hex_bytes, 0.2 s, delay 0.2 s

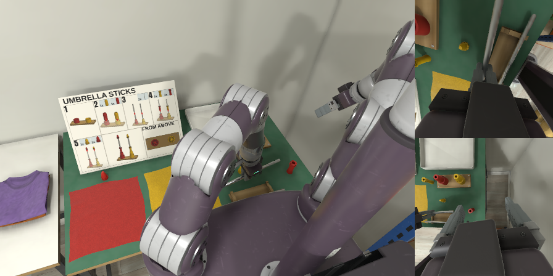R 465 629 742, -24 87 43, 87 0 49, 94. L 187 837 592, 9 99 15, 44 9 -89, 11. Base. Camera 1680, 4 74 68, 100 -5 0

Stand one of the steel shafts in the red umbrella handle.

80080080080080080000087C7287B48D2948713FFF800800800
